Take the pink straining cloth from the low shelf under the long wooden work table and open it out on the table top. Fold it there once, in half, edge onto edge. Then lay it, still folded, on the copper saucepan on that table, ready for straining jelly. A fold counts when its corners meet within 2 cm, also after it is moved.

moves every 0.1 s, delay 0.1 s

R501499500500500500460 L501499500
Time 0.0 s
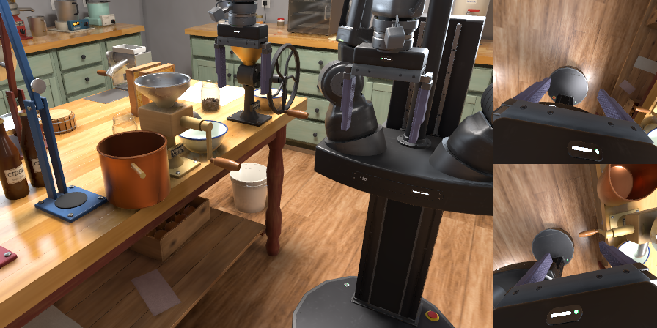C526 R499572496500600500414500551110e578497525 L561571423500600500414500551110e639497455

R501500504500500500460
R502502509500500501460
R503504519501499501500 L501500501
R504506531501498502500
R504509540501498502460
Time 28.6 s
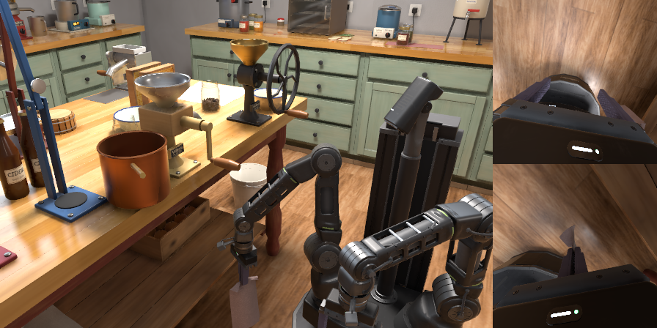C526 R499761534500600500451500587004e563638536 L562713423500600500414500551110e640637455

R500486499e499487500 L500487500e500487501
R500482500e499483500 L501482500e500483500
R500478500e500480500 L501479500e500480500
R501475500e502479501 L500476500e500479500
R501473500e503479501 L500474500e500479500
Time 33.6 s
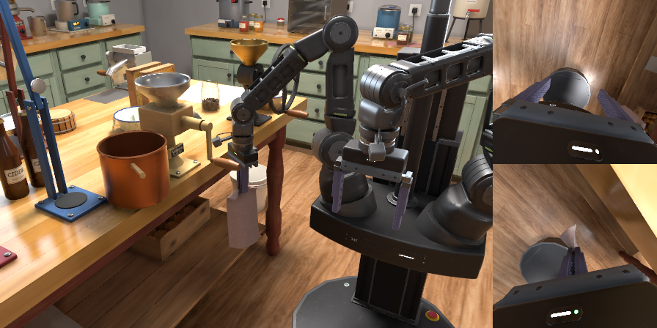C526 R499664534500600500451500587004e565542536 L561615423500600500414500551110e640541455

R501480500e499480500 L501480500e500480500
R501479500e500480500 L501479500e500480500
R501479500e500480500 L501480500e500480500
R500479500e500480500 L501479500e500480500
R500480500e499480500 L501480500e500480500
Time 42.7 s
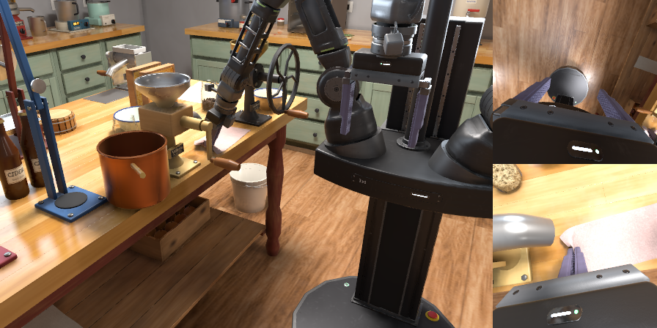C526 R470640563465592520547499588003e535505534 L561574423500600500414500551110e639499455

hold
hold
R501499499500500500518
hold
hold
hold
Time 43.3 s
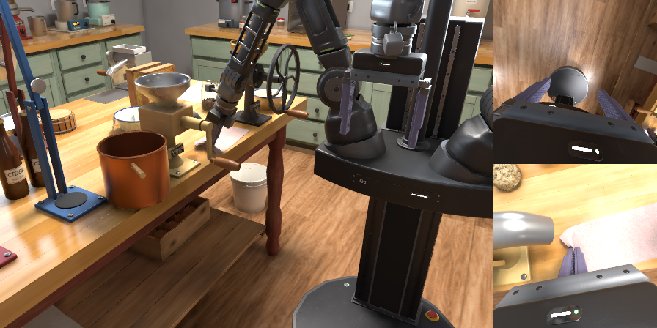C526 R471640563465592520547499588012e535505534 L561574423500600500414500551110e639499455

hold
hold
R500497499501500501500
R499493496501499501500
R502487493501499500520
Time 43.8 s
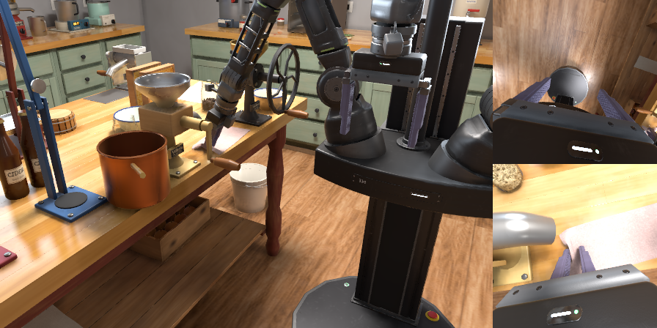C526 R470639562465591520547498588021e536504534 L561574423500600500414500551110e639499455

R508480492
R511481493501496498500
R510489495500490495500
R509496496500486493500
R508499496500485492500
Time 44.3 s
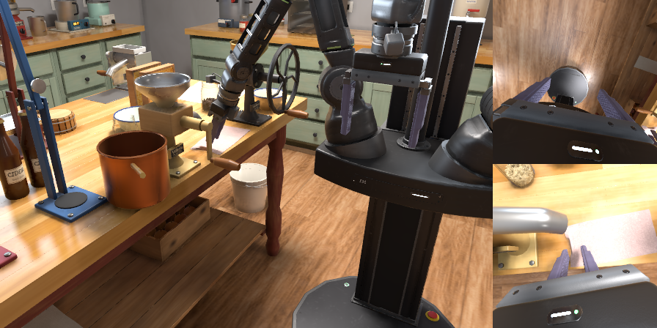C526 R474632559468593517535495594038e546501535 L561574423500600500414500551110e639499455

R508499496500485491500
R508499496500484492500
R508499497500484492500
R508499498500485492500
R508499497500485492500
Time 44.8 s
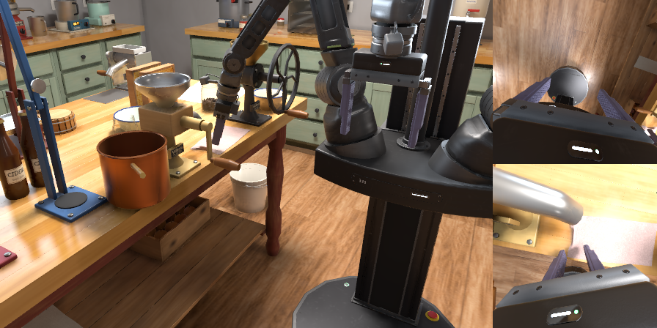C526 R478632557479597509505492600041e547502538 L561574423500600500414500551110e639499455

R508499497501484492500
R509499497501485492500
R508499498500487493500
R506499499500490495500
R504499499500493496500
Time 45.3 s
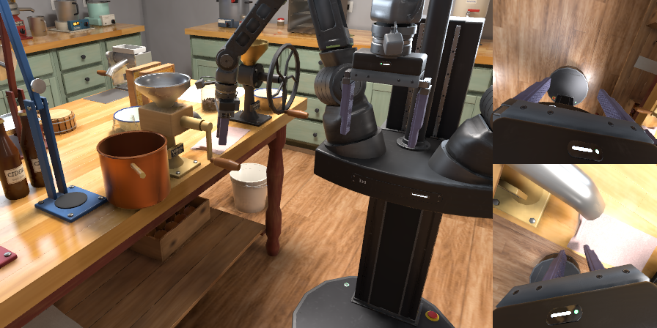C526 R482631556491599505477493597041e545502539 L561574423500600500414500551110e639499455

R503499500500496498500
hold
hold
hold
R501501499500498499500
R500503499499496498500
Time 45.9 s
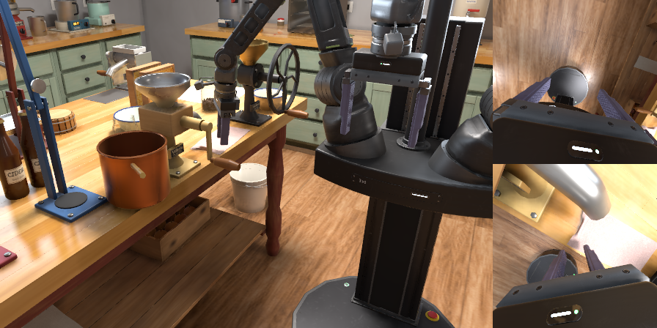C526 R482632556493600505474493596041e544503539 L561574423500600500414500551110e639499455

R499506500498492498500
R499508500498488497500
R499509500497486496500
R499510500497486495500
R500509500498489497500
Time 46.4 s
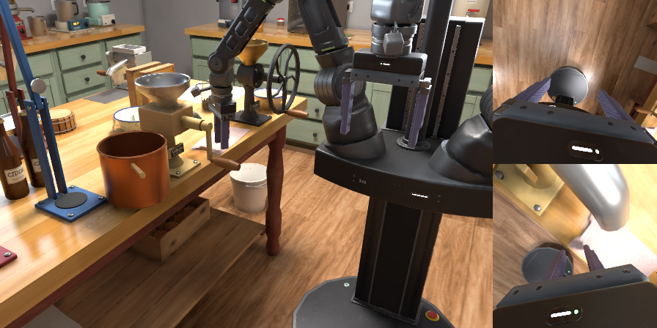C526 R481637556499600499454500589041e534505535 L561574423500600500414500551110e639499455

R500508500499493498500
R501508500
R501508500
hold
R501501501
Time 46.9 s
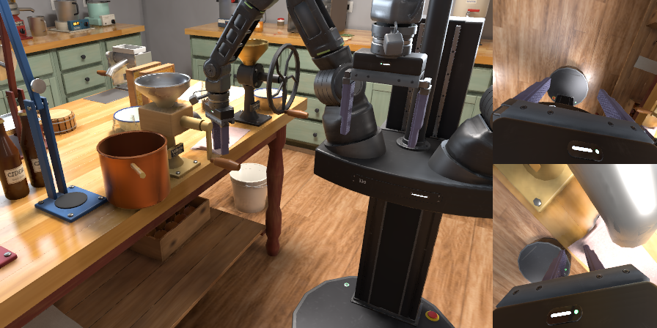C526 R481641556502600498448502586041e528507532 L561574423500600500414500551110e639499455

hold
R501499500
hold
R501500500
R501501500
R501501500
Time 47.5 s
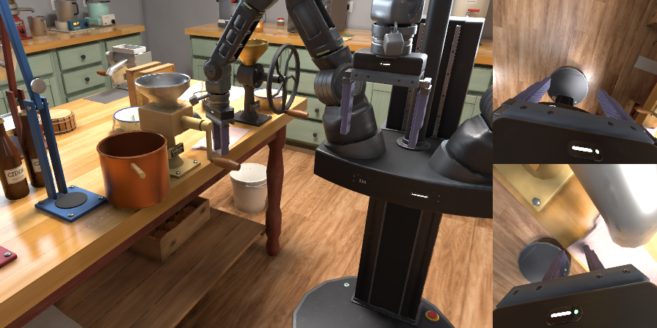C526 R481641556501600498448502586041e527508532 L561574423500600500414500551110e639499455

R501501499
hold
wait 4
R501501500499499500490
hold
hold
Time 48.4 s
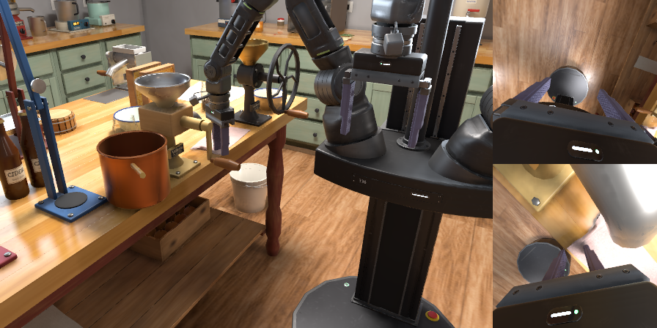C526 R481641556501600498448502585041e527508532 L561574423500600500414500551110e639499455

hold
hold
R503501498
R503500498500500499490
hold
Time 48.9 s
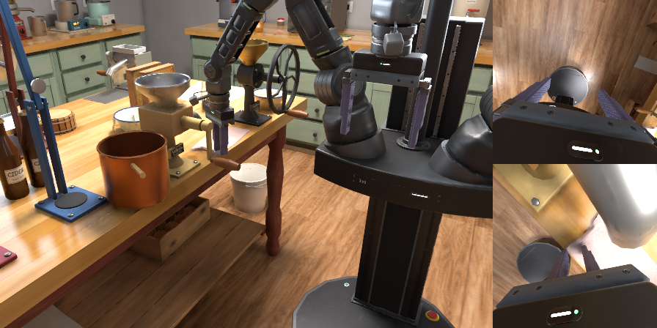C526 R481641556501600499448502585023e527508532 L561574423500600500414500551110e639499455

hold
R502501499499500500500
hold
hold
R502501499498500499500
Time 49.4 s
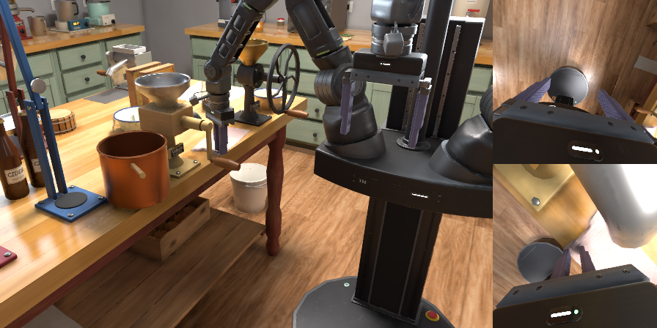C526 R481642556501600498448502585022e527508532 L561574423500600500414500551110e639499455

R502501499497500498490
R502501499497500498490
R502501499499500499490
hold
R502501499499500500490
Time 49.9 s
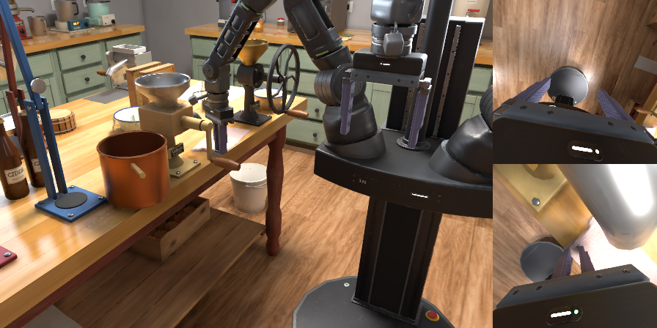C526 R481641556503600496448505585012e526508531 L561574423500600500414500551110e639499455

R502501498499500499494
R502501498500500499495
R501501499500500500500
hold
hold
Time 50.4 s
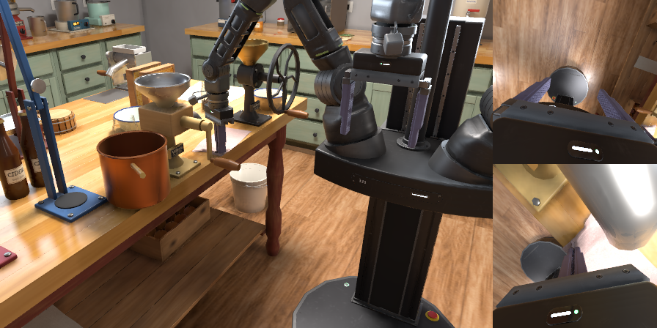C526 R481641556503600495448506585003e526508531 L561574423500600500414500551110e639499455

hold
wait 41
R501498501500498500500
R501495503501496501500
R501490506502494502500
R502486508503492502500
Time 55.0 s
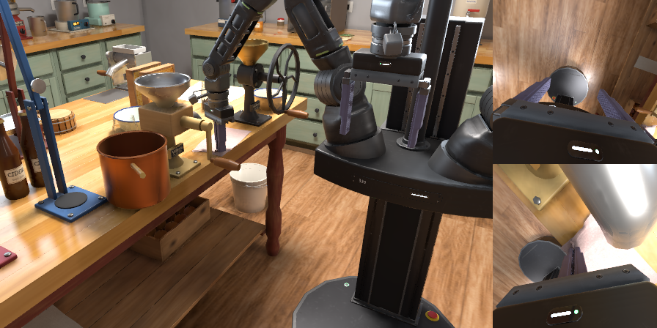C526 R481639557502600497443504582003e528507533 L561574423500600500414500551110e639499455

R501487507503492502500
R501492505502495501500
R501496502
R501498501500499500500
hold
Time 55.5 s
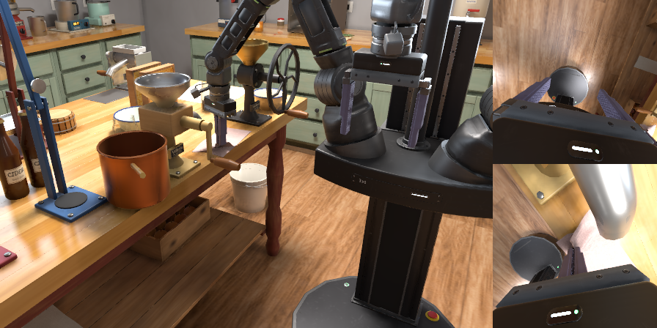C526 R481636560500600500437500577003e533506535 L561574423500600500414500551110e639499455

hold
R501499502500498501500
R501498504501495501500
R501496508502491501500
R501495513502487502500
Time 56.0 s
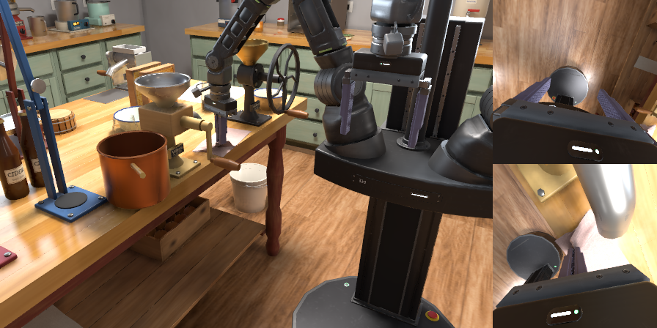C526 R481635562499600501431499572003e534505535 L561574423500600500414500551110e639499455

R499493516503484503500
R497492517503483503500
R492490517503483502500
R487488518503483502500
R484489517503482502500
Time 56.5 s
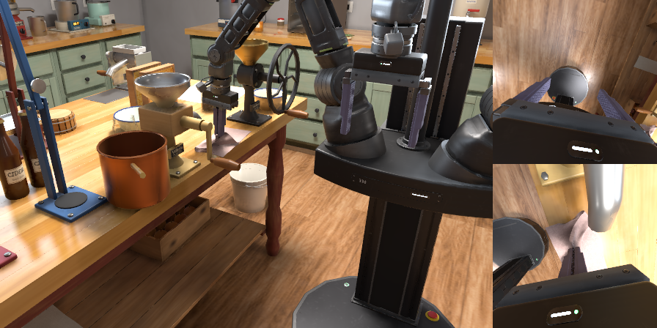C526 R476630572493600505410492543003e535505536 L561574423500600500414500551110e639499455

R481490516503482503500
R477492514503483503500
R475494513503483503500
R473497512503482503500
R471499510503482503500
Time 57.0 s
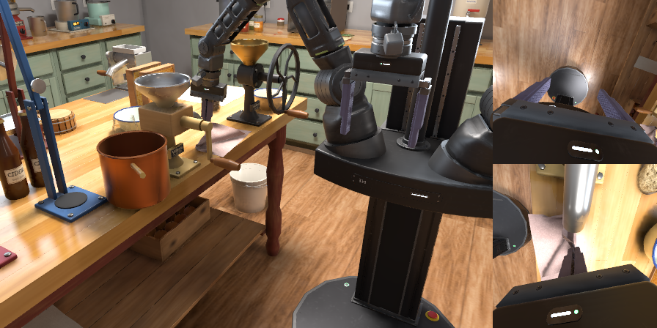C526 R464627579487599507402486514003e527508533 L561574423500600500414500551110e639499455

R470502507503482503500
R469504505503482503500
R470506502503482503500
R472508500503483503500
R475509498503484503500
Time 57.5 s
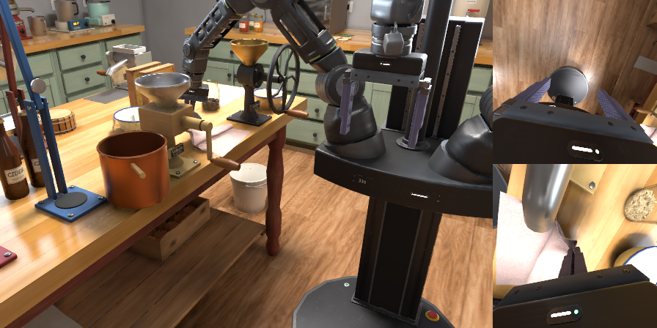C526 R447630581481598506404482480003e515516532 L561574423500600500414500551110e640499455

R478509496503485503500
R482509495502488503500
R485509494501491502500
R487509493501493502500
R488509491501494502500
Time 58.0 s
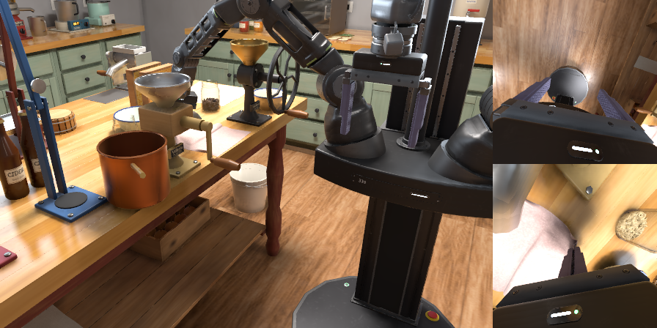C526 R437636578476597505411480459003e509522533 L561574423500600500414500551110e640499455

R490508492501495501500
R492507493501496501500
R496504496
hold
hold
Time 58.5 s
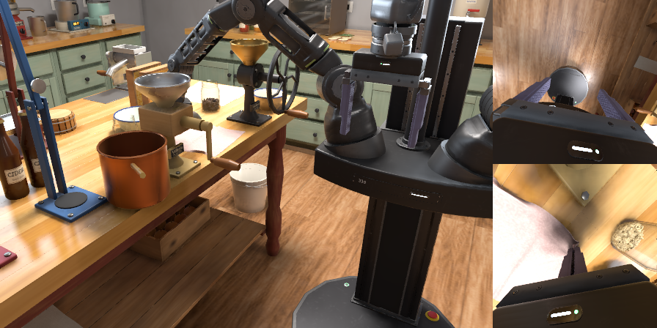C526 R433639576474597505414479454003e507524532 L561574423500600500414500551110e640499455

R501499500500499500517
R501499500
hold
hold
hold
hold
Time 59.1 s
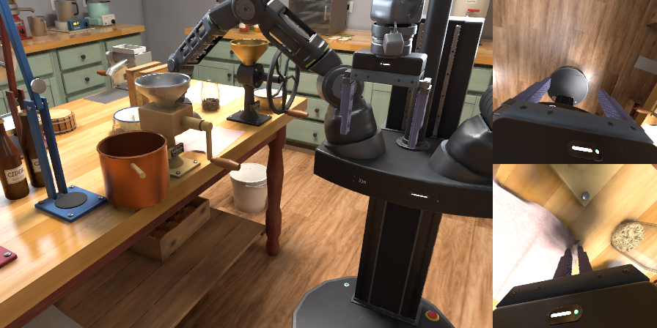C526 R433639575474597505414480453020e507524532 L561574423500600500414500551110e640499455

hold
R497497498
R492496495
R488495493
R487493493500500500504
R491487493
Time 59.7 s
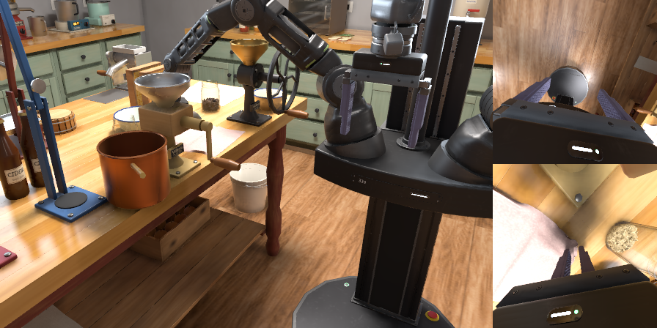C526 R429638573475597505414480453020e505526531 L561574423500600500414500551110e640499455

R497480495500501501516
R506477498499506500500
R514479501497510499500
R517484504496514499500
R518489505496516498500
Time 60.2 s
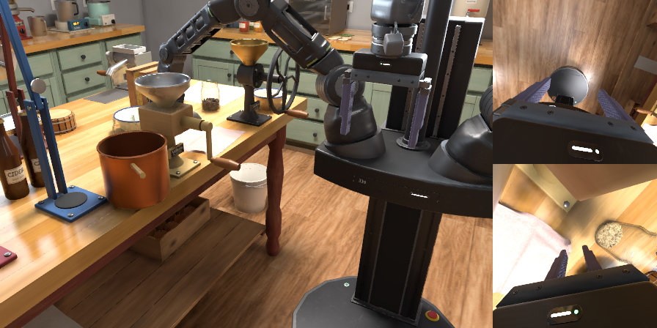C526 R431627572476597505408479467036e510520530 L561574423500600500414500551110e640499455

R517491505496517498500
R515492503496515499500e504496497
R512494503497511499500e502497497
R507496502498507499500
hold
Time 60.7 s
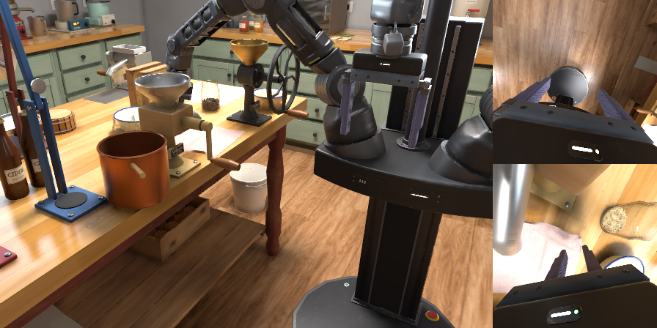C526 R438624574479598504403480491036e513517529 L561574423500600500414500551110e639498455

hold
R502499500
hold
R501499500500500500476
R501500500499502500500
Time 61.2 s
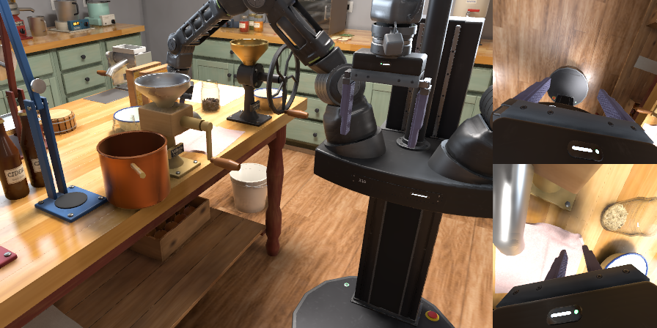C526 R438624574480598504402480491036e513517529 L561574423500600500414500551110e639499455

R501500500499505500500
R502501500498509499500
R502502500497512499500
R502503501497515499500
R503503500497517499500
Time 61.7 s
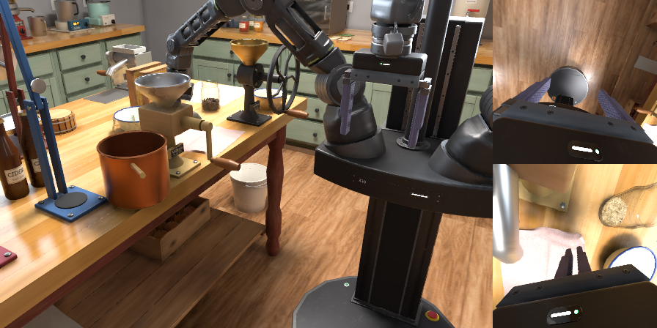C526 R438626574482598503402481511012e511519528 L561574423500600500414500551110e640499455

R503503500496517499500
R503503500496517499500
R503503501496517498500
R502503500496517498500
R502503501497518499500
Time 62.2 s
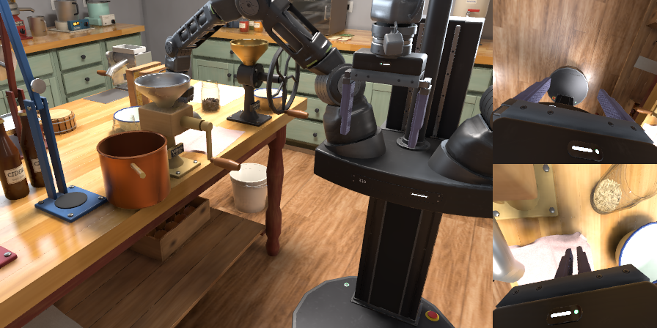C526 R439628575486599502411486543012e508521527 L561574423500600500414500551110e640499455

R503503500496518499500
R503503499496517499500
R502503500497517499500
R502503500496517498500
R503503500496517498500
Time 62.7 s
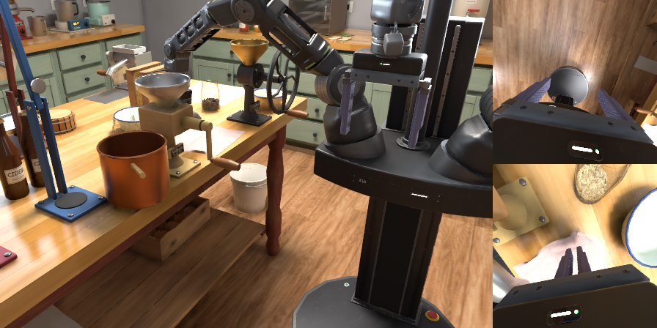C526 R440630574489599499432493573012e506524526 L561574423500600500414500551110e640499455

R502504501496517499500
R501504500496517499500
R499505499497517499500e492510496
R499506498497517499500
R497507497497517499500
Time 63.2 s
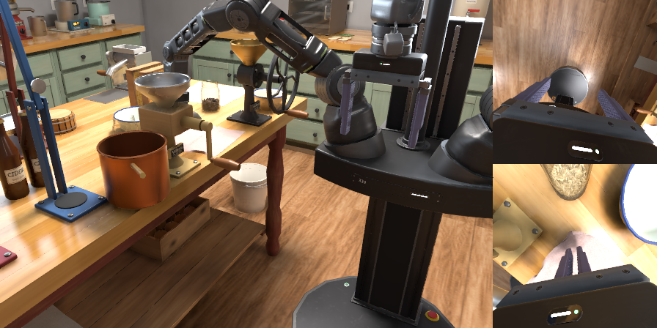C526 R439634574490599496460500592012e502528525 L561574423500600500414500551110e640499455

R496507499497518499500
R496507498497517499500
R496507498498517498500
R496506498498515499500
R497506498498511500500
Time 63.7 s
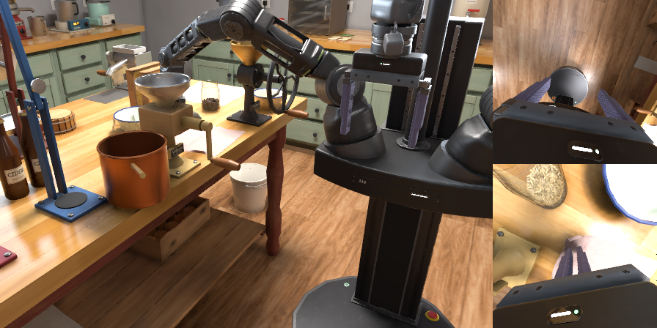C526 R437638573491599494490505599012e499534524 L561574423500600500414500551110e640499455

R495507499499507500500
R494508499
R491505499
R488501499
R486499499
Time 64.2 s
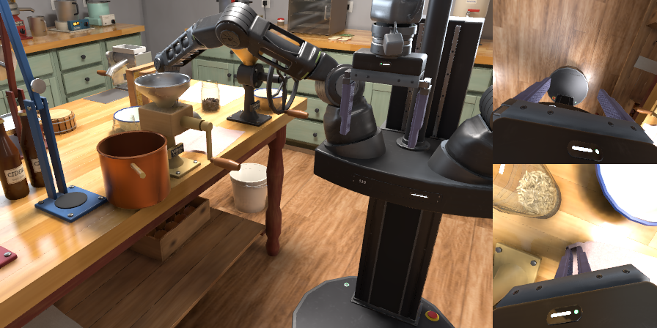C526 R431641572491599494494505600012e496539525 L561574423500600500414500551110e640499455

R486498498
R488495499
R492492501500500500524
R500486507501499501500
R508481514503498501500
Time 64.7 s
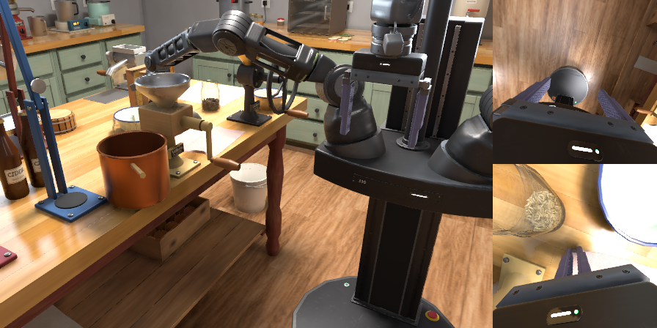C526 R426638573491599495493505600017e494541526 L561574423500600500414500551110e640499455

R516480522504497501500
R520483527505496501500e507487502
R517487524504496501500e505491501
R511492515503498501500
R505496507
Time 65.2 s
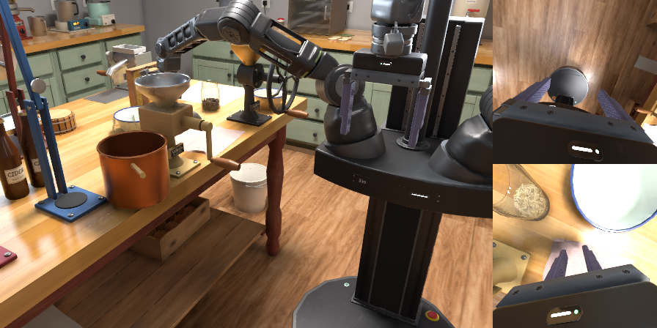C526 R434630584489599501488498599036e498535527 L561574423500600500414500551110e640499455

R502498502
hold
hold
R503499505500499500500
R506499511500499501500
R510500520499498502500
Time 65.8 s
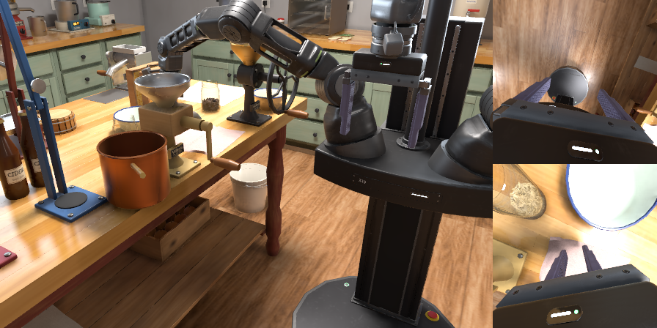C526 R435630587489599502487497599036e498535528 L561574423500600500414500551110e640499455

R513501528499497503500
R517501536499497504500
R519501540499497504500
R518503543498497503500
R514507542497497503500
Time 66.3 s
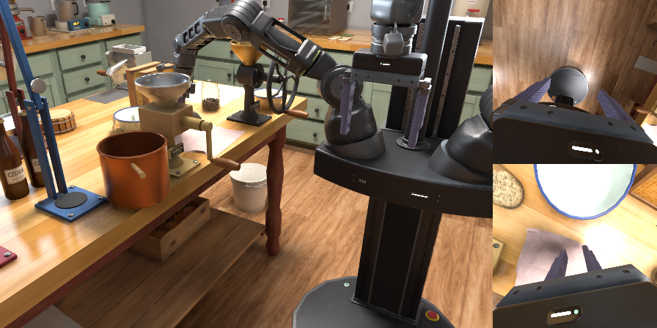C526 R443631604484599499482498598036e500538541 L561574423500600500414500551110e640499455

R509511538496498502500
R506513532496499500500
R504513521497500499500
R502511511498500500500
R501508505
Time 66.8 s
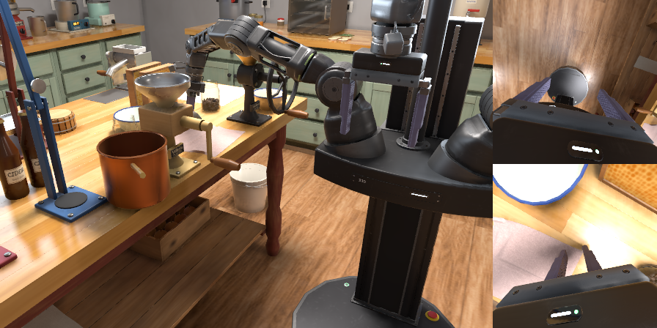C526 R447638622483598491479505598036e501552557 L561574424500600500414500551110e640499455

R501507501
R500504500
hold
hold
hold
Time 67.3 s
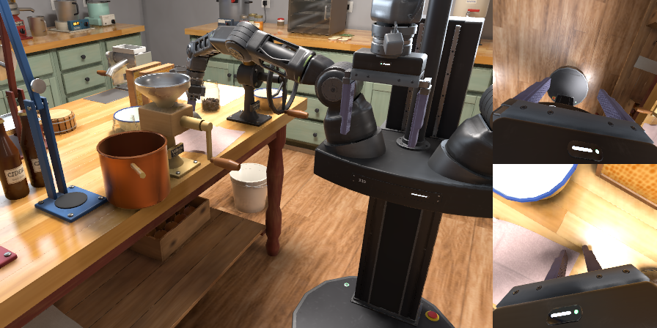C526 R446641622483598491479505598036e501553558 L561574423500600500414500551110e640499455

hold
hold
R501499499
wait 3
R502500499
R504501500
R504501500
R502501500
hold
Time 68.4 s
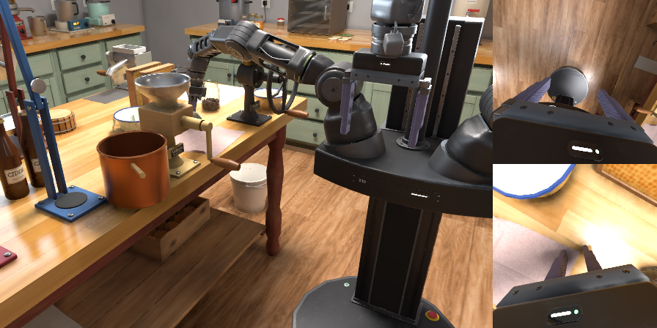C526 R447641622483598492479505598036e501553557 L561574423500600500414500551110e640499455

R501501499
hold
R501502499
R501502499499500500464
hold
R501501499
hold
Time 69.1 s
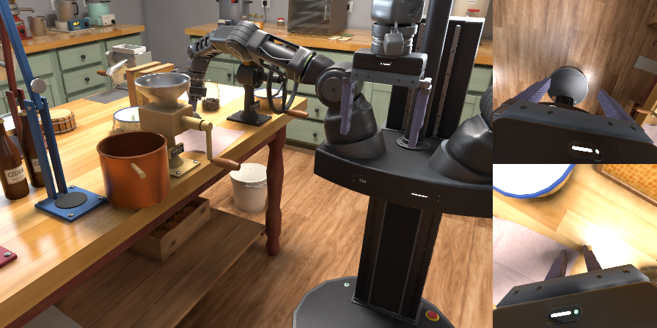C526 R447641622483598492479505598034e501553558 L561574423500600500414500551110e639499455

hold
R501501498
hold
hold
hold
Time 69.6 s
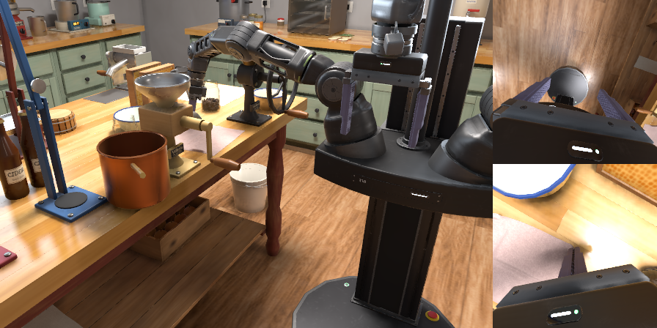C526 R447641622483598491479505598002e501553558 L561574423500600500414500551110e640499455

hold
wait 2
R502499499502498501500
R503495499504496501500
R504487499506494502500
R505480498508491504500
